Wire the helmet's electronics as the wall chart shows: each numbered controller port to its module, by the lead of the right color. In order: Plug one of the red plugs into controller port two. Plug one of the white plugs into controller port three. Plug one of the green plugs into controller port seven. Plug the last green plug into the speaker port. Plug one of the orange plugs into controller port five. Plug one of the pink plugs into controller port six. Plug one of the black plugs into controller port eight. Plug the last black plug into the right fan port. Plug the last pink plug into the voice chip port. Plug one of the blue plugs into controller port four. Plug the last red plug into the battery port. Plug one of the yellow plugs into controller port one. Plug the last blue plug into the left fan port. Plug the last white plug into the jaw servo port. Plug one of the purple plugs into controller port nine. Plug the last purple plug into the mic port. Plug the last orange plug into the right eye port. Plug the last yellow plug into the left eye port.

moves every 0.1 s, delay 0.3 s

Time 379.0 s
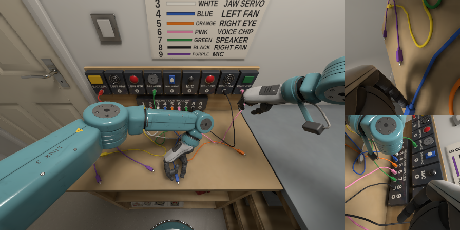C546 R568570326524591535418500557011t516528624i515566625m506543574e632535252 L505616284513582444597500523011t515472624i515434626m506457574e460554295 E500546

hold
Lt500495500i501507500
Lt500496500i501508499
Lt500496500i501509499
Lt500496500i501508499
Lt500499500i500504499
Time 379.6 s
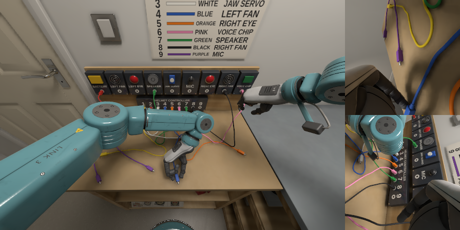C546 R568570326524591535418500557011t516528624i515566625m506543574e632535252 L504615284513582444597501523005t515467624i515438626m506456574e460554295 E500546

Lt501490496i502513495m500500499
Lt502479492i504523490m500500497
Lt504472488i506529486
Lt503474488m500500497
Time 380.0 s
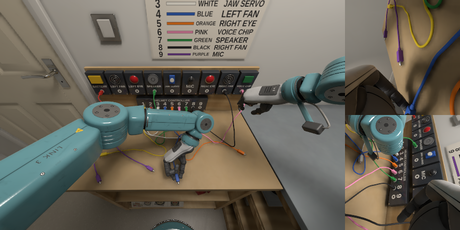C546 R568570326524591535418500557011t516528624i515566625m506543574e632535252 L504615284513582444597501523001t515465624i516442626m506456574e460554295 E500546

L500503501t504474488m500500497
Lm500500497
Lm500500497
hold
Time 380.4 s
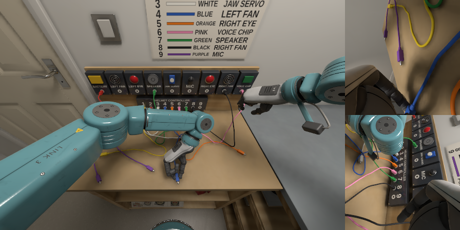C546 R568570326524591535418500557011t516528624i515566625m506543574e632535252 L504615284513582444597501523000t514463624i516443626m506456570e460554295 E500546

Lt505474489i504524489m499505500
hold
Li504524489
Lm500503502
Lm500503503
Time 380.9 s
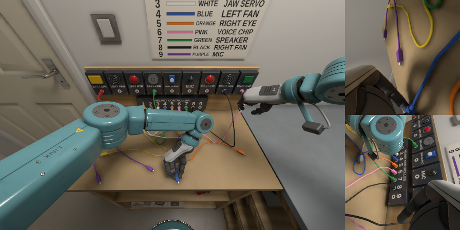C546 R568570326524591535418500557011t516528624i515566625m506543574e632535252 L505615284513582444597501523000t514463624i517443626m506459568e460554295 E500546

Li502520492m500503503
hold
hold
hold
